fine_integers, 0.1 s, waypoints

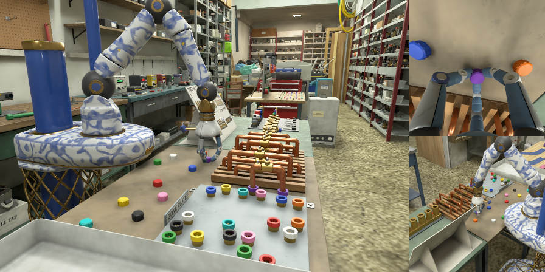R 421 130 -11, 0 0 -100, 25 97 0, 20, tips 0 -18 146, 16 10 146, -16 9 146. Base. Camera 734 -857 338, -30 92 -24, 95 31 -1
42140,12961,-1092,3977,31145,35,2049,0,-1799,14581,1584,985,14597,-1569,902,14575,0,0,0

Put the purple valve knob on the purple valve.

42140,12961,-92,3876,31122,30,601,0,-421,13945,-144,-28,13646,177,-72,13618,-18,-29,-4
